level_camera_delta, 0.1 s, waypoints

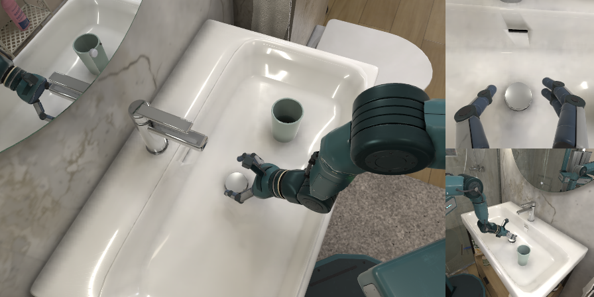R -17 742 311, -68 62 40, 43 -11 90, 69, tips 0 -43 123, 10 40 123, -10 40 123. Camera 798, -6 89 46, 100 7 0

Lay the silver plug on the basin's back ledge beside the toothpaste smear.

R497525501500500500499t500500500i500501500m500501500
